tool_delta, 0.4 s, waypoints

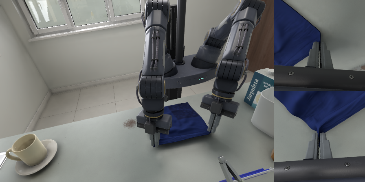R 11 460 326, -3 99 -17, 90 -5 -43, 3. L 232 458 367, -23 92 -31, 73 -5 -68, 2. Camera 497, -7 56 82, 99 12 0

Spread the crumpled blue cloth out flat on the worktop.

R533475468478484454502 L513465467495499546502
